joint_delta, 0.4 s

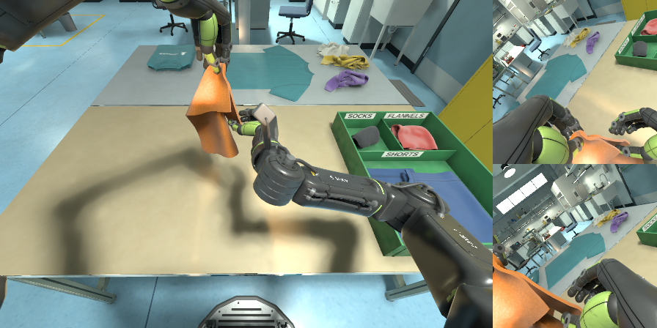R joints 56 23 -70 127 -9 -91 147, 498 19 1129, 65 70 -29, 73 -68 -1, 22, tips 15 29 125, 21 65 125, 4 65 126, -12 66 122, -28 68 109. L joints 110 30 -76 95 85 -84 42, 505 58 1250, 0 0 -100, -91 42 0, 0, tips 16 -45 121, 21 -60 126, 4 -56 125, -12 -51 122, -27 -53 110. Torso joints 475. Base. Head 0 50. Camera 101 1 1439, 64 0 -77, 0 -100 0

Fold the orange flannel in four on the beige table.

R502490500489500501498498t500501500i500499501m500500500r500498500l500499500 Lt504473485i499522491m501509495r500500500l500500500 B500500500
